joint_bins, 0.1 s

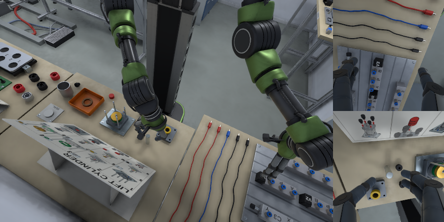R joints -38 27 53 27 -59 124, 509 151 92, -1 -13 -99, -11 -99 13, 54, tips 0 -36 145, 12 35 146, -12 35 147. L joints 41 32 51 -27 -113 -45, 442 593 140, 0 0 -100, -100 0 0, 126, tips 0 75 145, 12 -74 147, -12 -74 147. Torso joints 845. Base. Camera 807 267 726, -56 -12 -82, -35 93 10

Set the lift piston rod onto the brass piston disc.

128 129 124 129 130 126 87 128 135 128 128 121 128 128 121 128 128 128 128 128 128 128 255 128 128 128 128 128 128 128 128 128 128 128 128 128
